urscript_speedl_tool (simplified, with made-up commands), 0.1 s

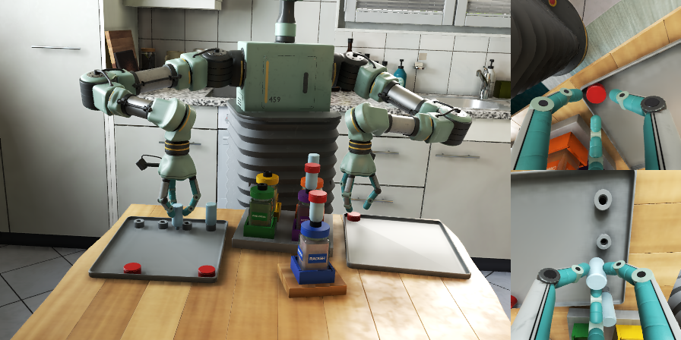R -180 464 1198, 0 100 0, 57 0 82, 23, tips 0 -19 146, 18 10 145, -17 10 146. L 292 474 1319, 0 100 0, 100 0 -8, 47, tips 0 31 146, 27 -16 147, -27 -16 147. Base. Camera 525, 1 28 96, 100 -4 0

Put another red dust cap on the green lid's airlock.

right: speedl(in_tool([-0.035, 0.018, -0.161, 0.00, 0.00, 0.00]), a=5)
right: rq_move(241)
right: set_thumb([0.000, 0.000, 0.000])
right: set_index([0.000, 0.000, 0.000])
right: set_middle([0.000, 0.000, 0.000])
left: speedl(in_tool([0.000, 0.000, 0.000, 0.00, 0.00, 0.00]), a=5)
left: rq_move(170)
left: set_thumb([0.000, 0.000, 0.000])
left: set_index([0.000, 0.000, 0.000])
left: set_middle([0.000, 0.000, 0.000])
set_base([0.000, 0.000, 0.00])
